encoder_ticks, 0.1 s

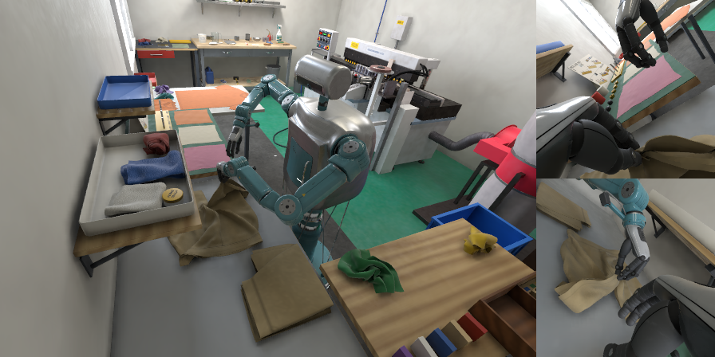R joints 54 97 -65 139 80 -29 -1, 357 -274 162, 10 10 -99, 70 70 14, 38, tips 15 20 124, 21 73 125, 4 73 125. L joints 63 12 -70 93 57 -51 -1, 459 -122 124, 7 -23 -97, -29 93 -24, 0, tips 16 -38 125, 22 -51 126, 8 -51 126. Torso joints 307. Base. Camera 678 831 860, -35 -73 -59, -92 38 7
2659,3150,1305,3624,2959,1714,2034,38,15,20,124,21,73,125,4,73,125,2770,2187,1248,3112,2702,1468,2042,0,16,-38,125,22,-51,126,8,-51,126,307,0,0,2048

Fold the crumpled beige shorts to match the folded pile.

2659,3150,1305,3624,2958,1714,2035,38,15,20,124,21,73,125,4,73,125,2757,2145,1249,3044,2715,1531,1988,0,20,-75,107,18,-28,114,5,-38,119,307,0,0,2048
